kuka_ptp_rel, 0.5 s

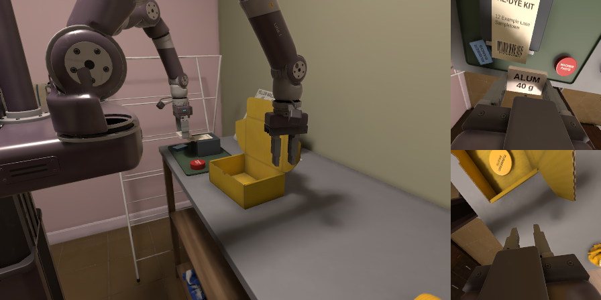R joints 2 31 30 86 0 33 -72, 473 -203 1022, -1 0 -100, 94 -35 -1, 32. L joints 27 40 25 90 0 25 -33, 424 373 972, 0 0 -100, -12 -99 0, 73. Torso joints 847. Base. Camera 25 -677 1272, 47 82 -33, 86 -51 -3

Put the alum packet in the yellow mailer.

R: PTP_REL {A1 -0.01, A2 -0.09, A3 0.02, A4 0.12, A5 -0.01, A6 -0.07, A7 0.02}
L: PTP_REL {A1 -12.80, A2 -3.38, A3 1.69, A4 3.88, A5 0.02, A6 -2.24, A7 -7.60}
L: GRIP(71.2)
